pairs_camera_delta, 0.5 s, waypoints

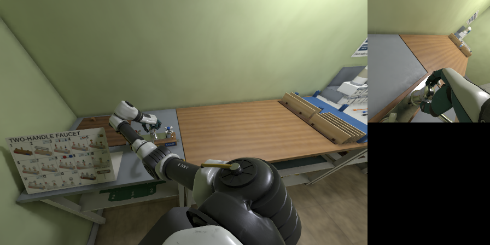R -197 39 765, 0 74 67, 86 -34 37, 44, tips 14 17 124, 24 76 125, 6 77 125, -10 40 63, -21 39 57. Base. Head -48 42. Camera 689, 0 -74 -67

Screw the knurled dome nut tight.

position x=+0 y=+1 z=+1 rotation rx=-0.3 ry=-28.0 rz=-25.3 grip=+1 thumb thumb_x=+0 thumb_y=+0 thumb_z=+0 index index_x=+0 index_y=+0 index_z=+0 middle middle_x=+0 middle_y=+0 middle_z=+0 ring ring_x=+0 ring_y=+0 ring_z=+2 little little_x=+1 little_y=-1 little_z=+2 | base forward=+0 left=+0 turn_left=+0.0 | head pan=+0.1 tilt=+0.0
